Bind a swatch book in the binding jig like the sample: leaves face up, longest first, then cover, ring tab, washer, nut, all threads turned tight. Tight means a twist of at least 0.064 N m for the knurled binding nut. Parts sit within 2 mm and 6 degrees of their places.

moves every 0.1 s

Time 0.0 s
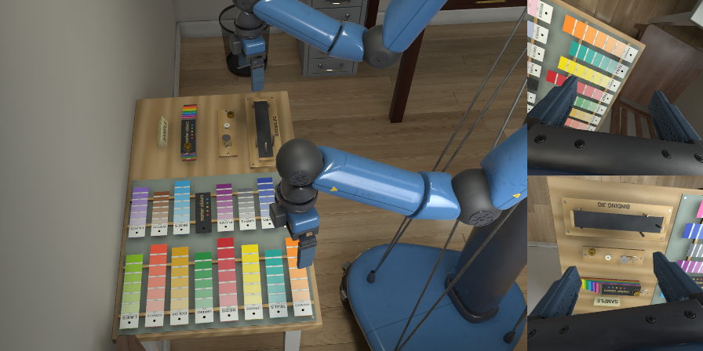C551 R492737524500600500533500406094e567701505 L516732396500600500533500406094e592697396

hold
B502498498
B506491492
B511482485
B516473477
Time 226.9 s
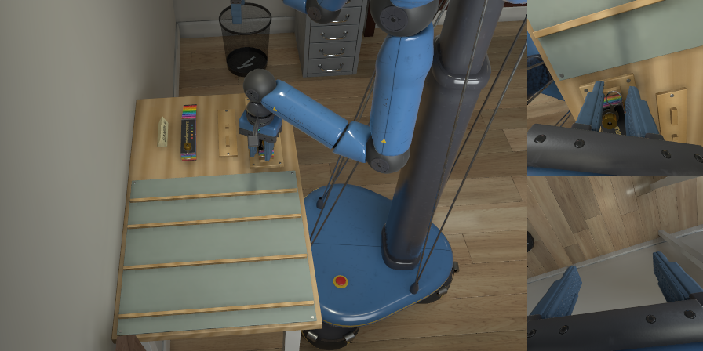C551 R480764632500600500494500400094e542728587 L499775491500600500406500535024e568734456

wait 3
L500500500500500500495
hold
hold
L502500499500494500500
L504500498500488500500
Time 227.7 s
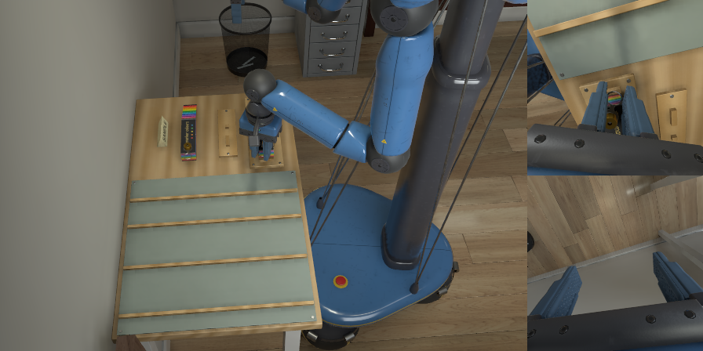C551 R480764632500600500494500400094e542728586 L499775491500600500405500532022e568733456

L505500499500486500500
L505500499500486500500
L504500499500486500500
L504500499500486500500
L505500500500486500500
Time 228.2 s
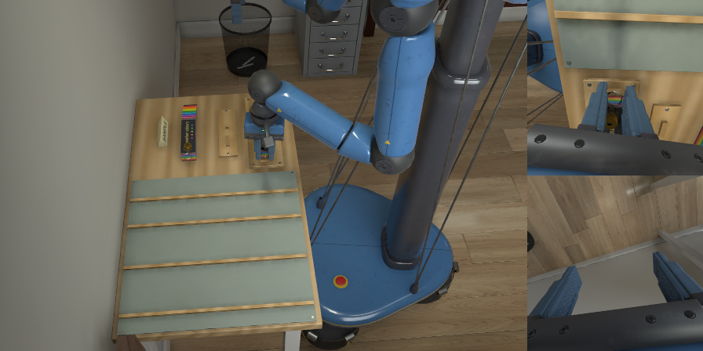C551 R480764632500600500494500400094e542728587 L501775490500600500400500505022e571733455

L504500500500487500500
L503500500500492500500
L501500500
hold
hold
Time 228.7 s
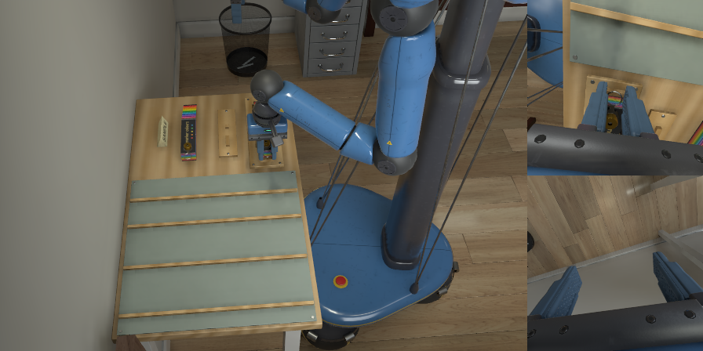C551 R480764632500600500494500400094e542728586 L503775490500600500400500492022e572733454

L500500500500500500510
L500500500500500500508
hold
hold
hold
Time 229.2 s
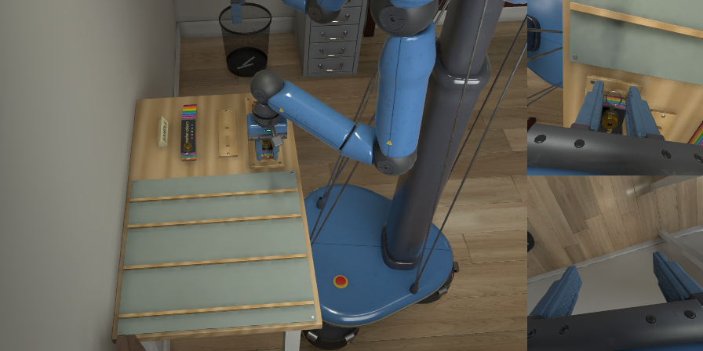C551 R480764632500600500494500400094e542728586 L503775490500600500400500492030e572733454

hold
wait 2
L500493500
L498486500
L489484499
L479486498
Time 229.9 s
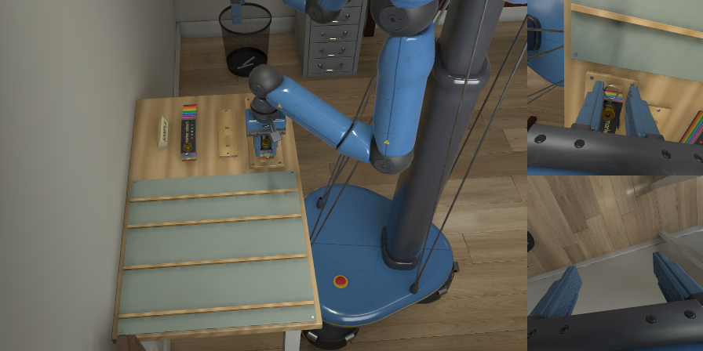C551 R480764632500600500494500400094e542728586 L500771490500600500400500492030e569733455

L469492498
L463497498
L461499498
L463500498
L470500498
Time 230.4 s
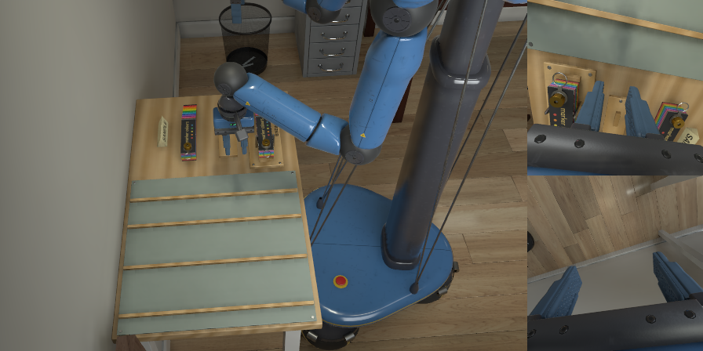C551 R480764632500600500494500400094e542728586 L481769489501600500400501492030e552733463

L479499498
L489499499
hold
hold
hold
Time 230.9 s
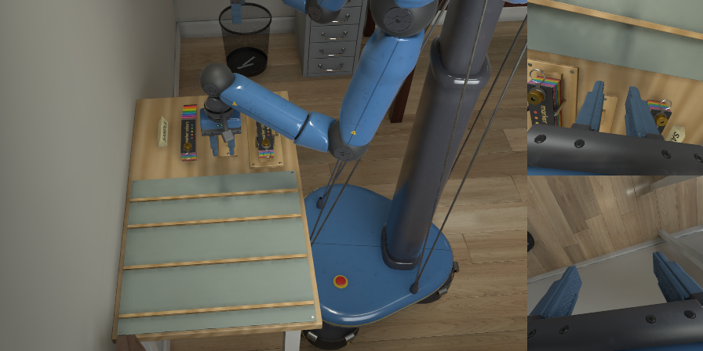C551 R480764632500600500494500400094e542728586 L475769488500600500400500492030e547733464

hold
hold
hold
hold
hold
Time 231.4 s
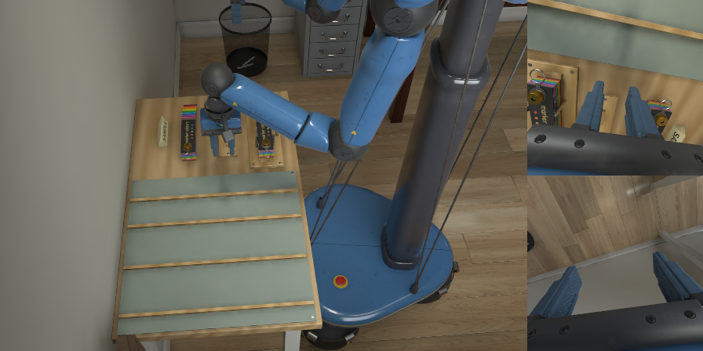C551 R480764632500600500494500400094e542728586 L475769488500600500400500492030e548733464

hold
hold
hold
hold
hold
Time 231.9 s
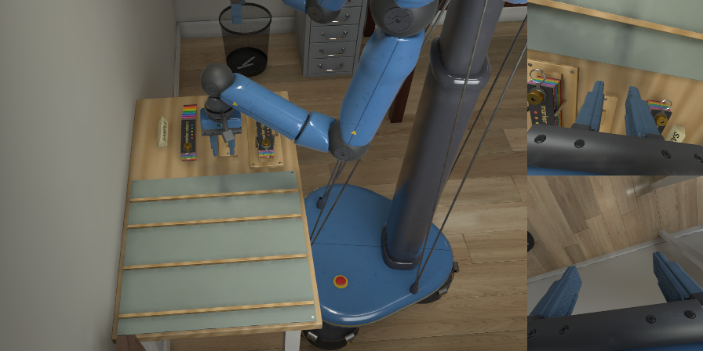C551 R480764632500600500494500400094e542728587 L475769488500600500400500492030e548733464

done
